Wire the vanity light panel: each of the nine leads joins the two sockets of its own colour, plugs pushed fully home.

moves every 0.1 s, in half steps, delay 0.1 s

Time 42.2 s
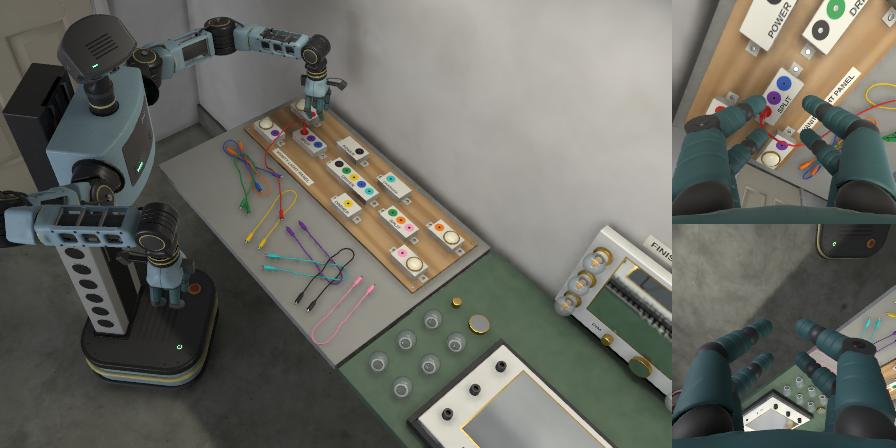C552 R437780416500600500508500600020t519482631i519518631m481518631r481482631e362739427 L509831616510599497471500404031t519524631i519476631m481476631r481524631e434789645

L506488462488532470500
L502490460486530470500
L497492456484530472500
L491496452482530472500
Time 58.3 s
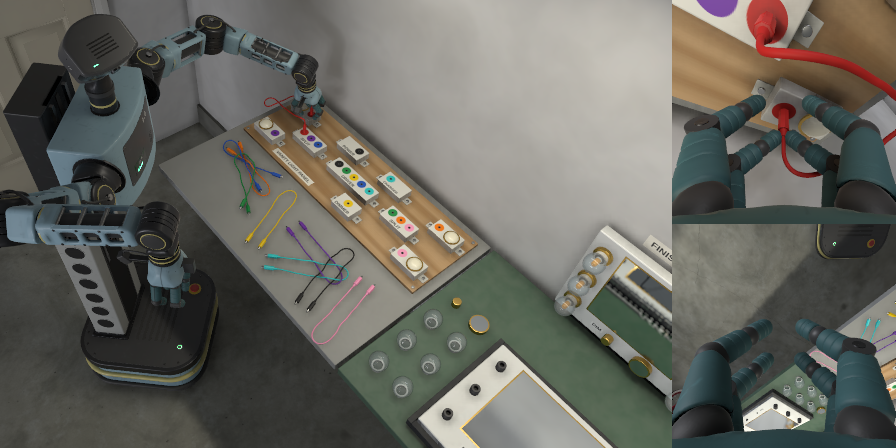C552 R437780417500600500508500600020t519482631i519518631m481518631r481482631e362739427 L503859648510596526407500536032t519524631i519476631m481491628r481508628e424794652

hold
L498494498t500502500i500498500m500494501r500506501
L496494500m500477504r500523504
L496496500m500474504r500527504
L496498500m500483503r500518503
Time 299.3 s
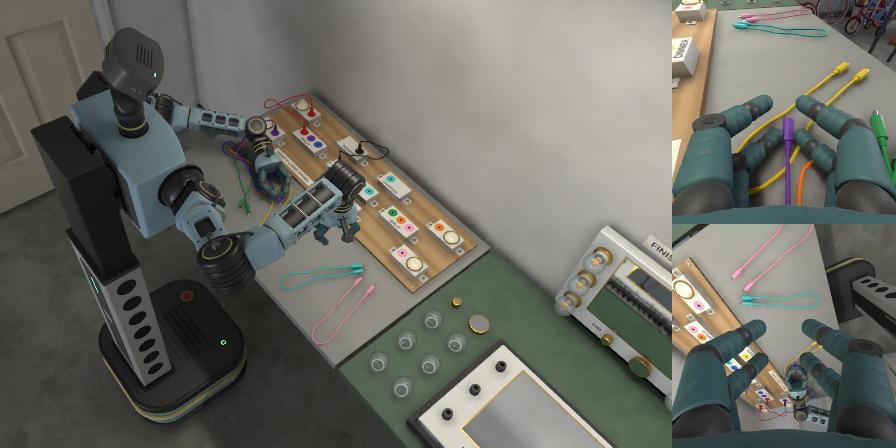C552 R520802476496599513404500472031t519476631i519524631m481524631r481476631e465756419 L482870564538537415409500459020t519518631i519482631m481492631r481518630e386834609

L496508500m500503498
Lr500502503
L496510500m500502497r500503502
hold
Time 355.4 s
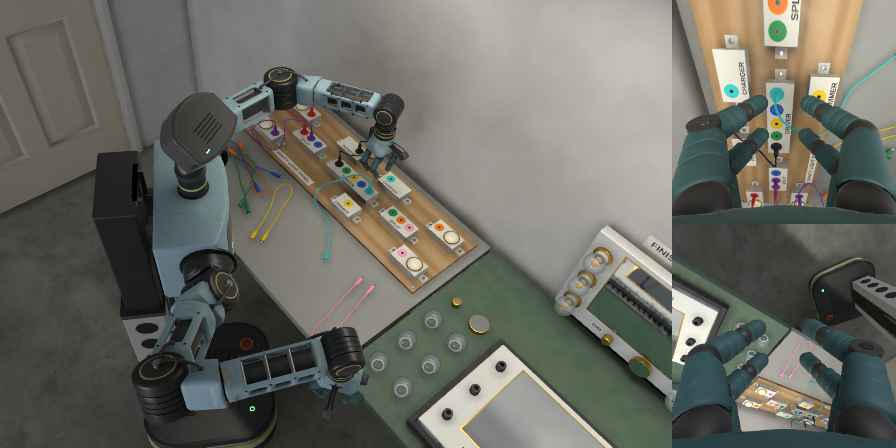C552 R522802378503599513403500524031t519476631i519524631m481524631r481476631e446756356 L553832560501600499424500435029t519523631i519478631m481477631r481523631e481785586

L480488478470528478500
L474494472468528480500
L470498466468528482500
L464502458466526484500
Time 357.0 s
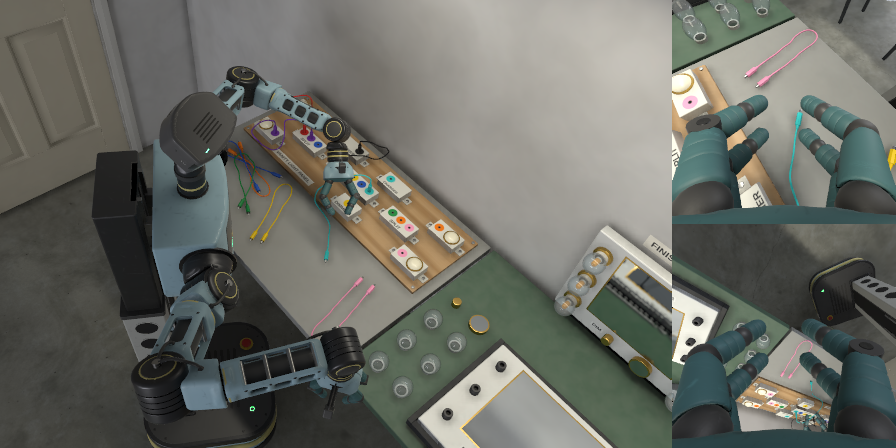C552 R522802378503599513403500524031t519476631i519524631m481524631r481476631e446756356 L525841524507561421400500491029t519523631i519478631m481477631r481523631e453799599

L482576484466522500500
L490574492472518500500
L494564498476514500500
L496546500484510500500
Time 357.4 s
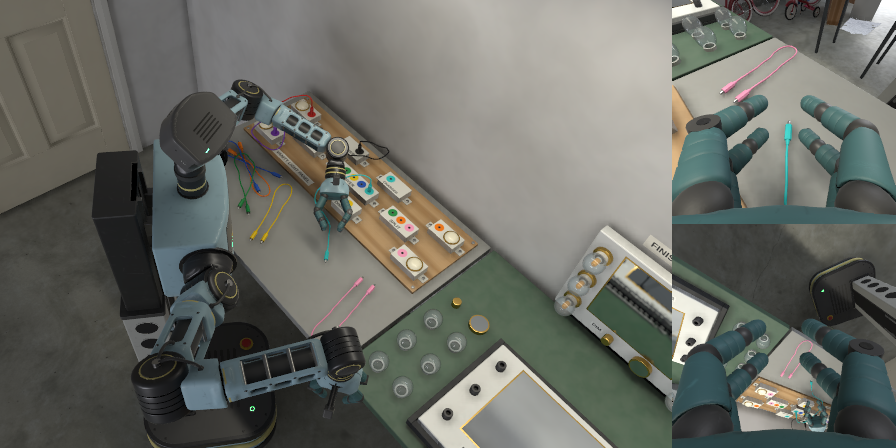C552 R522802378503599513403500524031t519476631i519524631m481524631r481476631e446756356 L522854520495542409400500505029t519523631i519478631m481477631r481523631e456811594

L498530502490506500500
L498516502496504500500
hold
hold
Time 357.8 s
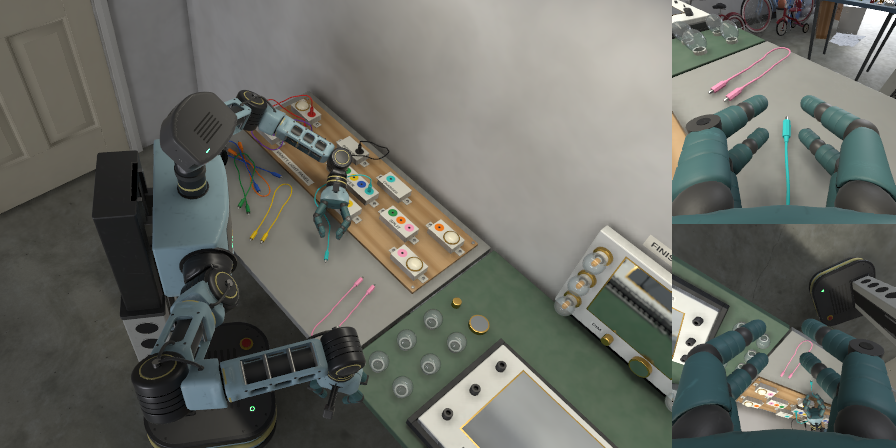C552 R522802378503599513403500524031t519476631i519524631m481524631r481476631e446756356 L521859520491536407400500509029t519523631i519478631m481477631r481523631e457814592

hold
hold
L498498500
hold
L500498498
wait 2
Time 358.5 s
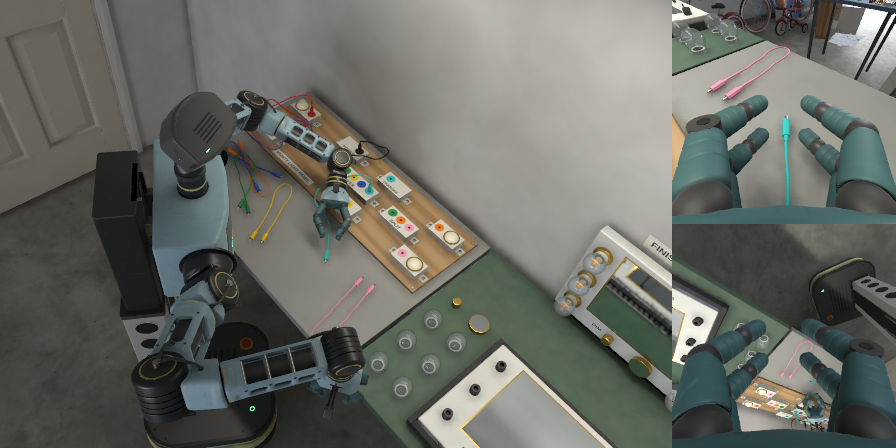C552 R522802378503599513403500524031t519476631i519524631m481524631r481476631e446756356 L521860520491536407400500510029t519523631i519478631m481477631r481523631e458814592

hold
hold
L496508494t500497499i500504499m500505499r500496499
L494516486t500489497i500516495m500517495r500484495
L490530474500502500500t500496499i500506499m500507498r500494499
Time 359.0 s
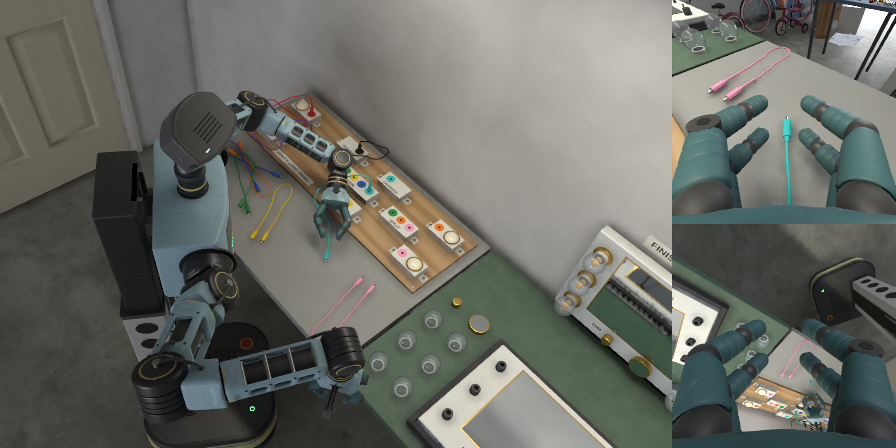C552 R522802378503599513403500524031t519476631i519524631m481524631r481476631e446756356 L522860520491536407400500510028t519522631i519478631m481477631r481522631e458814592

L490536470t500489496i500517494m500517493r500483494
L490542470t500504501i500494502m500494502r500505502
L492540476500502500500t500504502e512516486
L494532482
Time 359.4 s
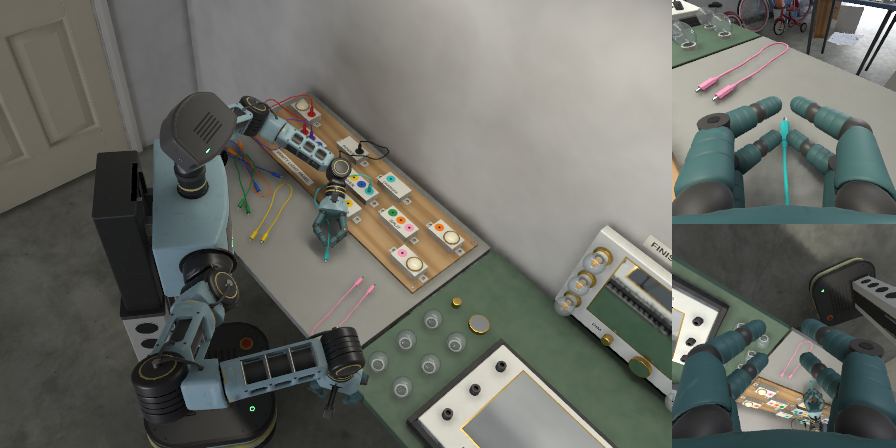C552 R522802378503599513403500524031t519476631i519524631m481524631r481476631e446756356 L520866515490536407401500511006t519513628i519491627m481491627r481509628e459817590

L496522490
Li500498501
hold
hold
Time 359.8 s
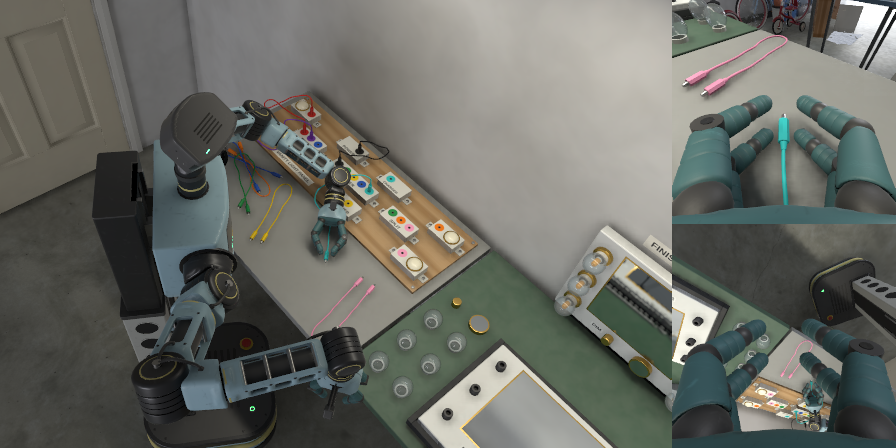C552 R522802378503599513403500524031t519476631i519524631m481524631r481476631e446756356 L520870512489536407401500511021t519519631i519481631m481481631r481518631e460819588

hold
Lm500514497r500485496
Lm500517494r500483494
Lm500517494r500484494
Lm500517492r500483492
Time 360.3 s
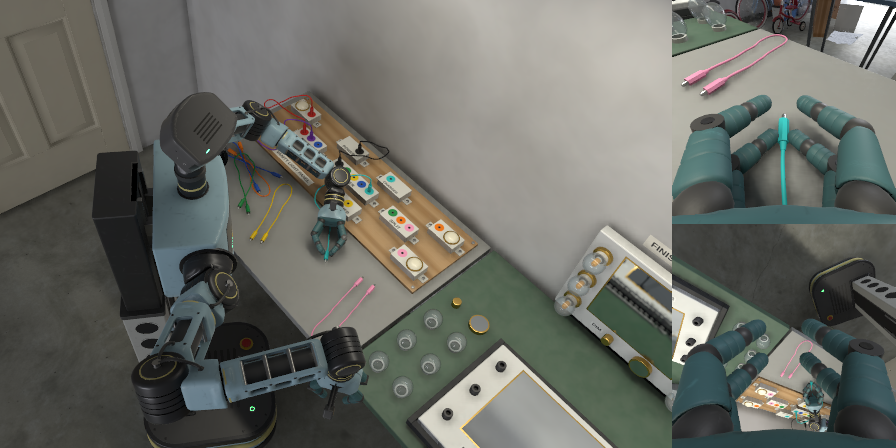C552 R522802378503599513403500524031t519476631i519524631m481524631r481476631e446756356 L520871512489536407401500511022t519519631i519481631m481488630r481511629e460819588

hold
hold
Lr500484492
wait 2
L498490502502500500500
L498478504506502498500
L500456506514502498500
L502436510520504496500
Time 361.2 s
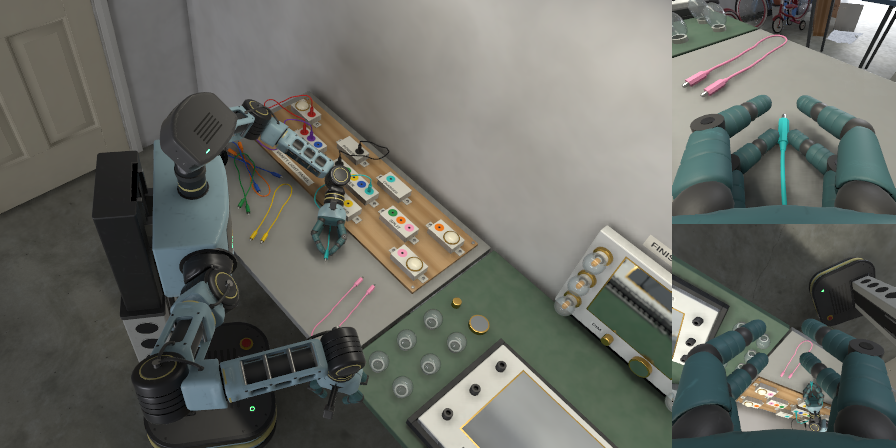C552 R522802378503599513403500524031t519476631i519524631m481524631r481476631e446756356 L520868513489538408401500512022t519519631i519481631m481488630r481511629e460817589

L510418520528506496500
L518408530536510496500
L528410542540510494500
L537420550544510491500e530440508
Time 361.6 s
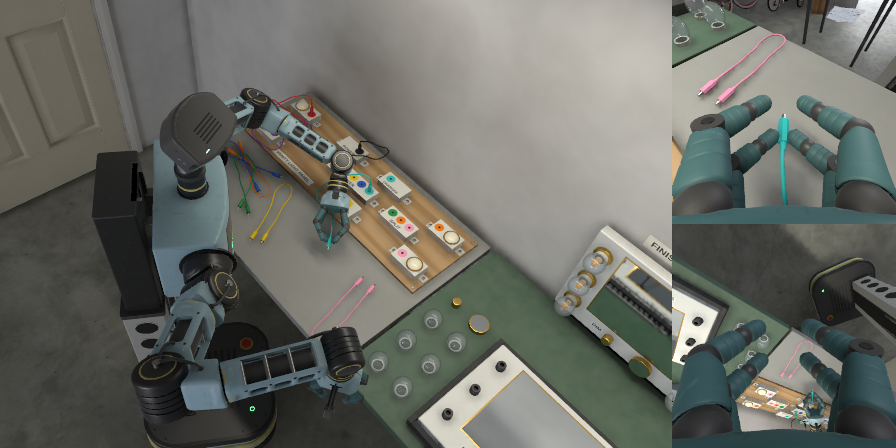C552 R522802378503599513403500524031t519476631i519524631m481524631r481476631e446756356 L522855516487554417401500516022t519519631i519481631m481488630r481511629e462807593

L545432557544508491500e538444500
L549440561544508491500
L549446563542510492500
L549448563542510490500
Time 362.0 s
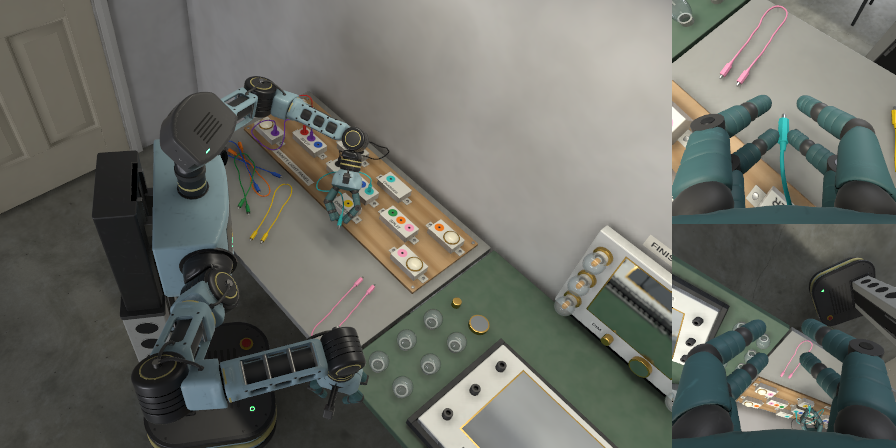C552 R522802378503599513403500524031t519476631i519524631m481524631r481476631e446756356 L530844527486574434402500521022t519519631i519481631m481488630r481511629e468799593

L549448565544510489500
L549450565544510489500
L549454567544510487500
L551460571544510487500
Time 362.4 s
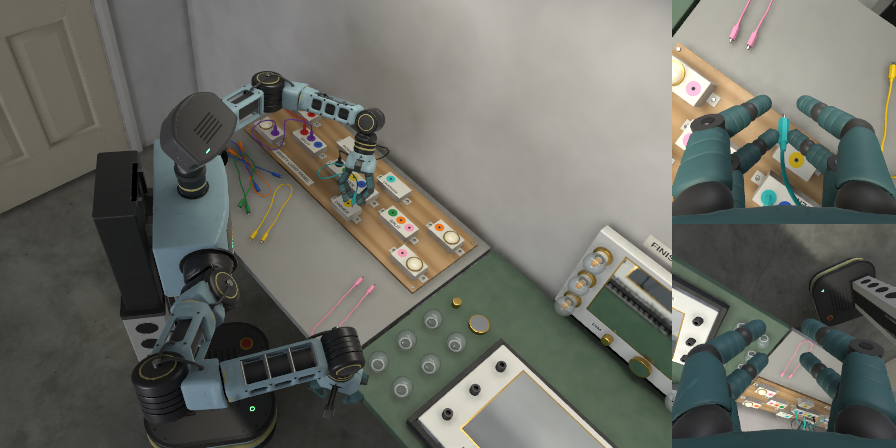C552 R522802378503599513403500524031t519476631i519524631m481524631r481476631e446756356 L537837537488587453403500526022t519519631i519481631m481488630r481511629e473793591

L555470577542512486500
L559480583542512486500
L563490589542512486500
L565496593542512486500
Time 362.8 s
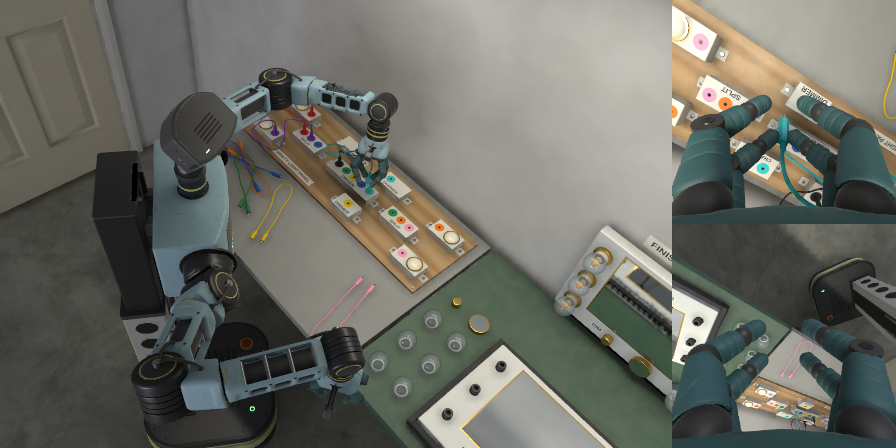C552 R522802378503599513403500524031t519476631i519524631m481524631r481476631e446756356 L548831552493598479405500533022t519519631i519481631m481488630r481511629e480787586

L567498595542514484500e530476474
L565504595542514482500e528476474
L559522585544514481500
L547548571542512482500
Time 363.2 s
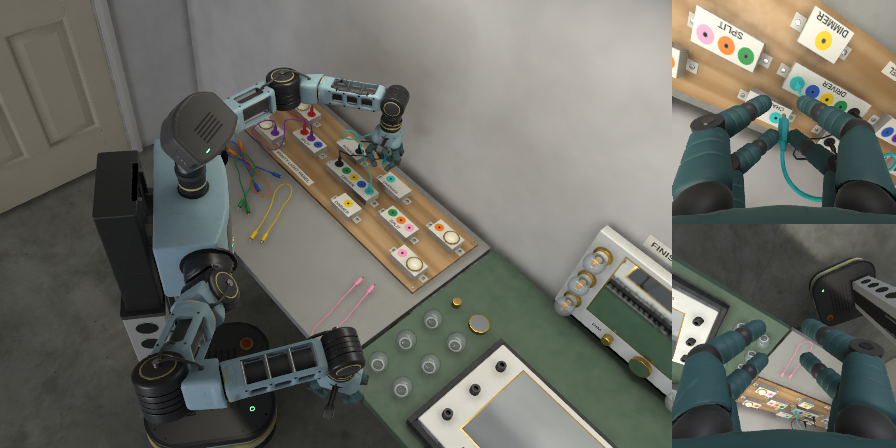C552 R522802378503599513403500524031t519476631i519524631m481524631r481476631e446756356 L560831569502600503408500539022t519519631i519481631m481488630r481511629e485783582

L531576548540512482500
L516598528534510482500
L504598512528510484500
L498586504520508488500
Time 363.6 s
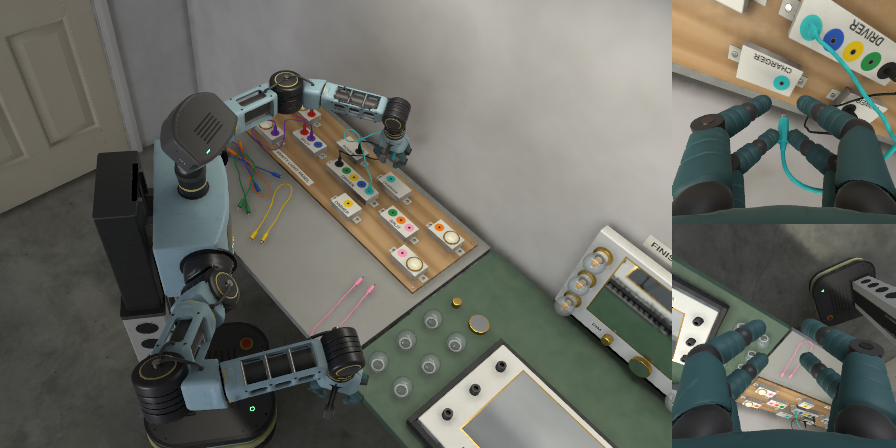C552 R522802378503599513403500524031t519476631i519524631m481524631r481476631e446756356 L566841577511597523410500544022t519519631i519481631m481488630r481511629e485786581

L496562500514506492500
L496540498
L498520500
hold
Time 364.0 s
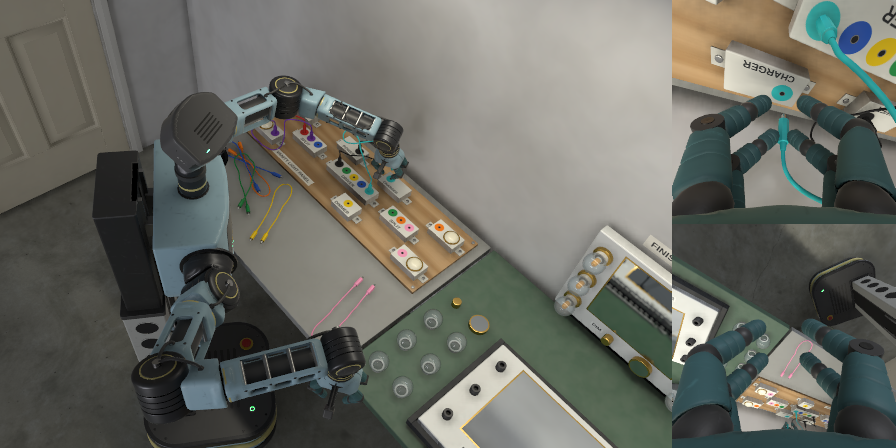C552 R522802378503599513403500524031t519476631i519524631m481524631r481476631e446756356 L566853578517593532412500547022t519519631i519481631m481488630r481511629e484791582

hold
hold
hold
hold
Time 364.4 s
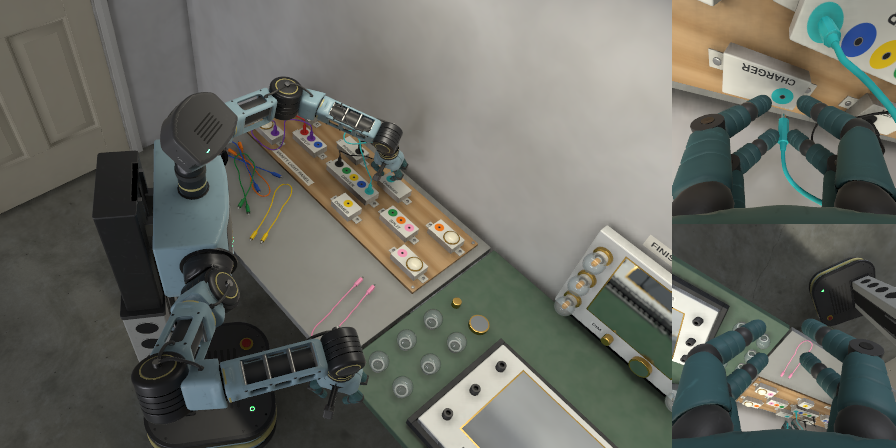C552 R522802378503599513403500524031t519476631i519524631m481524631r481476631e446756356 L566854578518593532412500548022t519519631i519481631m481488630r481511629e484791582

hold
L496508496
L496518492
L496524490
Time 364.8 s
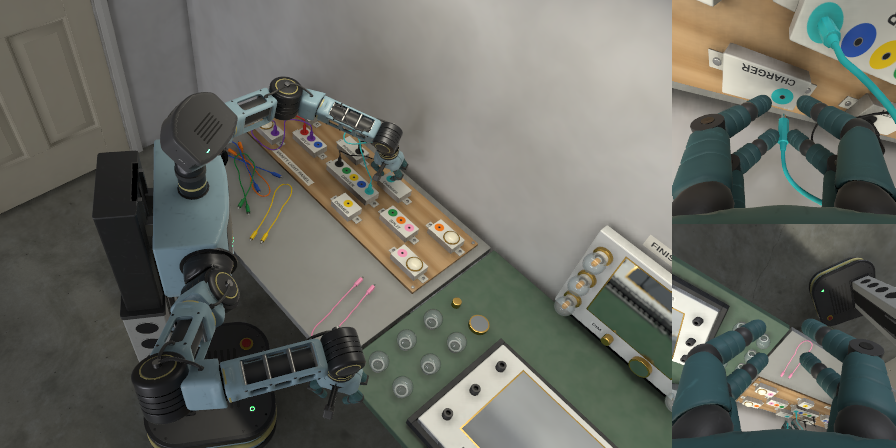C552 R522802378503599513403500524031t519476631i519524631m481524631r481476631e446756356 L566854578518593532412500548022t519519631i519481631m481488630r481511629e484791582

L496526490
L498522494
L498518500
L500512504
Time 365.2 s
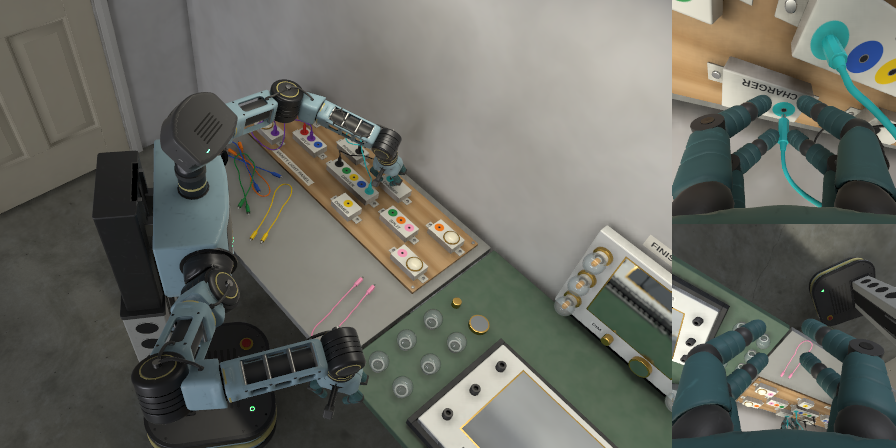C552 R522802378503599513403500524031t519476631i519524631m481524631r481476631e446756356 L566858576518593532412500548022t519519631i519481631m481488630r481511629e484793581

L500508508
L502506508
L500504506
L500504502
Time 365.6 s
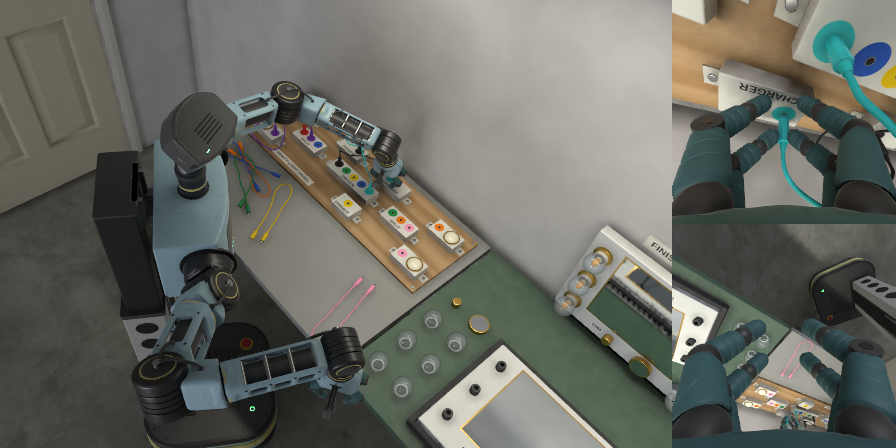C552 R522802378503599513403500524031t519476631i519524631m481524631r481476631e446756356 L566860577518593532412500548022t519519631i519481631m481488630r481511629e484794581

L498506500
L498510500
L498514502
L498514502
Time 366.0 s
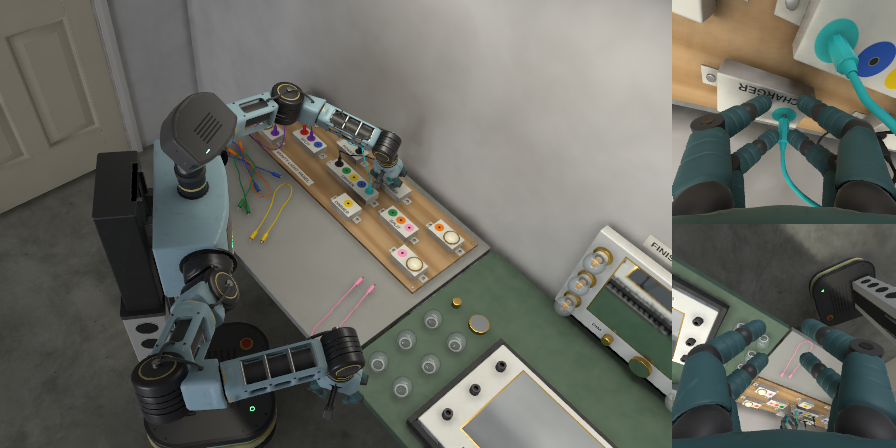C552 R522802378503599513403500524031t519476631i519524631m481524631r481476631e446756356 L567861577518593532412500548022t519519631i519481631m481488630r481511629e485795581

L498510502500500500500
hold
hold
L498502500m500513495r500488495
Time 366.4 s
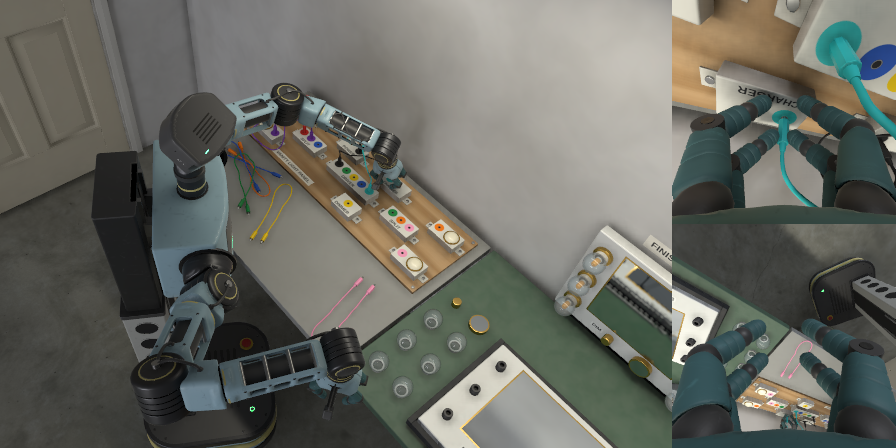C552 R522802378503599513403500524031t519476631i519524631m481524631r481476631e446756356 L567862577518593533412500548022t519519631i519481631m481488629r481510629e485795580

L498498500m500504498r500496498
L498498500t500501500i500499500m500499500r500501500
L498496500t500503500i500497500m500497500r500503500
L498490502496500502500t500502500i500498500
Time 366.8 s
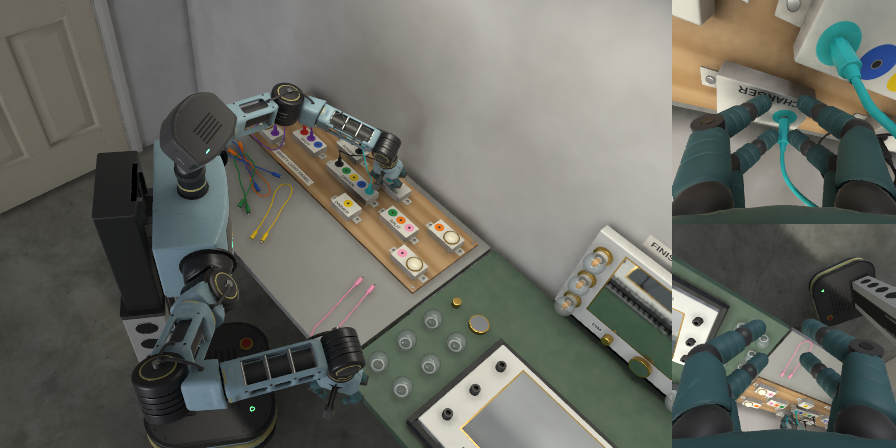C552 R522802378503599513403500524031t519476631i519524631m481524631r481476631e446756356 L567862577518593533412500548022t519519631i519481631m481487630r481512629e485795580

L498484504490500504500
L500480506488500506500
L500480506488500506500m500496501r500505501
L500486504492500504500m500495501
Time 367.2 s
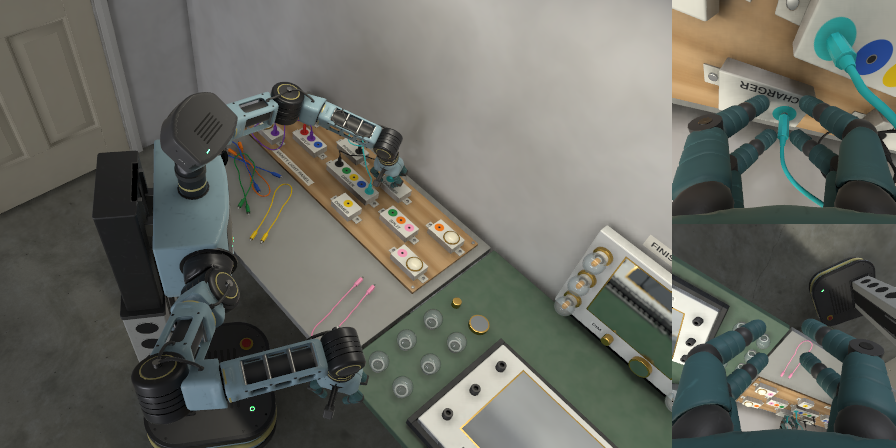C552 R522802378503599513403500524031t519476631i519524631m481524631r481476631e446756356 L567860578516594529412500548026t519521631i519479631m481485630r481514629e485794580

Lm500495501r500506502
hold
L498498500m500498500r500503501
hold
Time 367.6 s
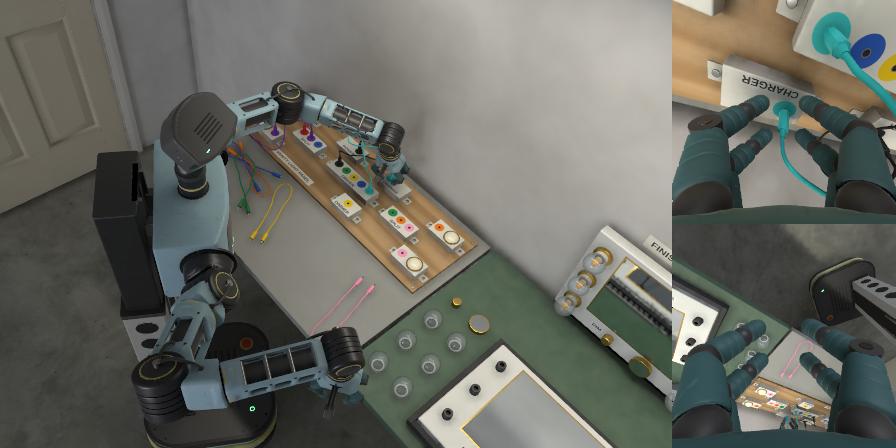C552 R522802378503599513403500524031t519476631i519524631m481524631r481476631e446756356 L567858578514596526412500548026t519521631i519479631m481480631r481520631e485794580

Lm500509500r500491500
Lm500517495r500483495
Lm500517494r500483494
Lm500517493r500483493
Lm500516492r500484491
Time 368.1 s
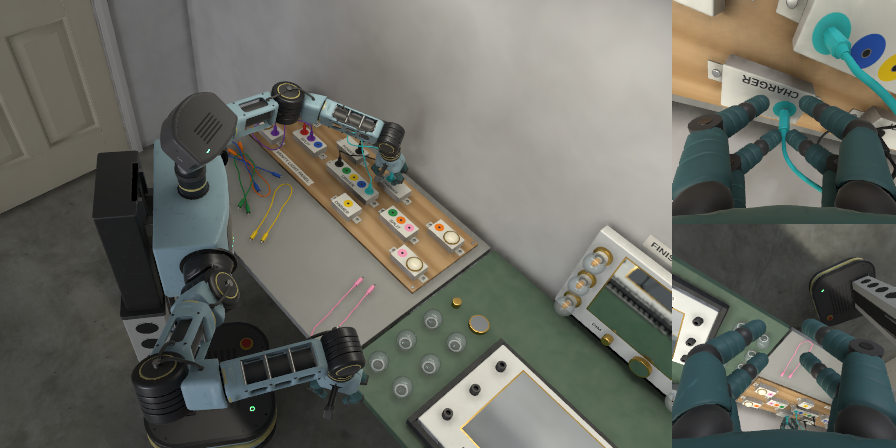C552 R522802378503599513403500524031t519476631i519524631m481524631r481476631e446756356 L567858578514596526412500548026t519521631i519479631m481491628r481509628e485794580

Lm500516491r500484491
Lm500516491r500484491
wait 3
L498500500
L496502502e504494498
L496510502
L496516502
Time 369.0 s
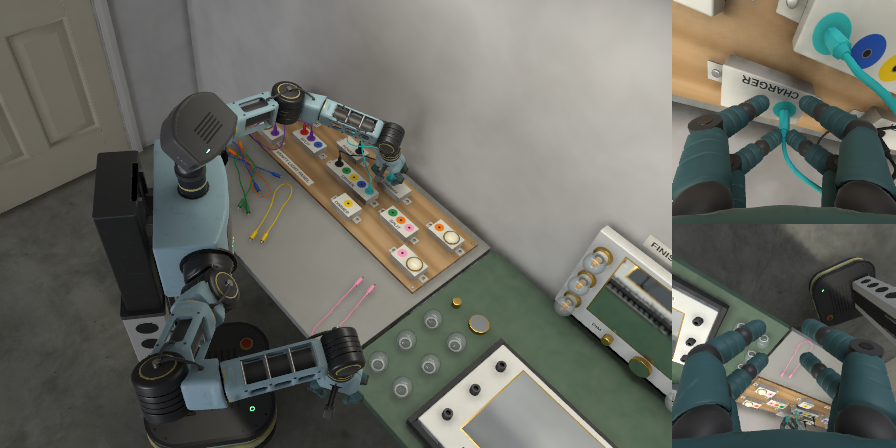C552 R522801378503599513403500524031t519476631i519524631m481524631r481476631e446756356 L567859578514596526412500548026t519521631i519479631m481491628r481509628e485794580

L498524502
L500528502
L500530504
L498528504
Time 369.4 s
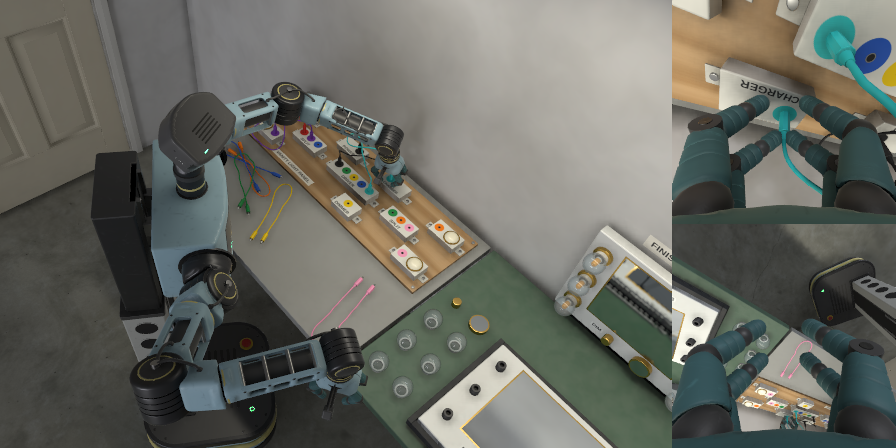C552 R522802378503599513403500524031t519476631i519524631m481524631r481476631e446755356 L567860578515595526412501548026t519521631i519479631m481492627r481509627e485794580

L496530504
L496530504
hold
hold
